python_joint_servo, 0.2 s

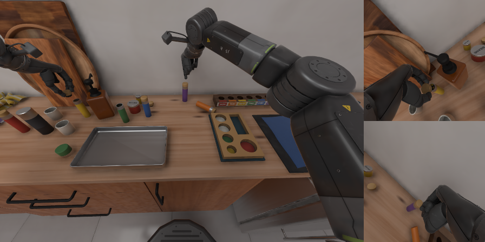R joints 113 7 -87 50 -101 72 -147, 690 -19 161, -1 0 -100, 98 21 -1, 0, tips 21 44 80, 17 48 125, 6 44 74, -10 40 66, -22 39 60. L joints 102 65 -67 76 79 -80 9, 579 471 151, -1 0 -100, -100 0 1, 22, tips 16 -27 124, 24 -63 126, 6 -65 125, -10 -43 56, -22 -41 51. Torso joints 206. Base. Head 0 37. Camera 147 3 411, 71 0 -71, 0 -100 0
right.servo_j([1.968, 0.130, -1.518, 0.868, -1.761, 1.258, -2.572])
right.gripper.move(0.000)
right.move_thumb(0.021, 0.044, 0.080)
right.move_index(0.017, 0.048, 0.125)
right.move_middle(0.006, 0.044, 0.074)
right.move_ring(-0.010, 0.040, 0.066)
right.move_little(-0.022, 0.039, 0.060)
left.servo_j([1.773, 1.134, -1.169, 1.326, 1.375, -1.398, 0.161])
left.gripper.move(0.022)
left.move_thumb(0.016, -0.027, 0.124)
left.move_index(0.024, -0.063, 0.126)
left.move_middle(0.006, -0.065, 0.125)
left.move_ring(-0.010, -0.043, 0.056)
left.move_little(-0.022, -0.041, 0.051)
torso.move(0.206)
base.move(0.000, 0.000, 0.000)
head.move(0.000, 0.650)

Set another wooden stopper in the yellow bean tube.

right.move_middle(0.006, 0.043, 0.075)
left.servo_j([1.776, 1.092, -1.169, 1.268, 1.359, -1.388, 0.143])
left.gripper.move(0.007)
left.move_thumb(0.017, -0.040, 0.121)
left.move_index(0.023, -0.057, 0.124)
left.move_middle(0.006, -0.058, 0.123)
left.move_ring(-0.011, -0.042, 0.056)
left.move_little(-0.021, -0.041, 0.052)
